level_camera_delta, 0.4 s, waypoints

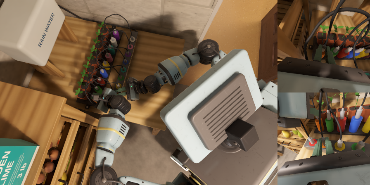R -169 971 263, -91 41 -9, -10 0 99, 12. L -277 926 235, -75 57 33, 41 1 91, 12. Base. Camera 1030, -5 96 26, 100 5 0

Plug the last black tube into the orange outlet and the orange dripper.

R501528501501501492488 L499525500499501496488
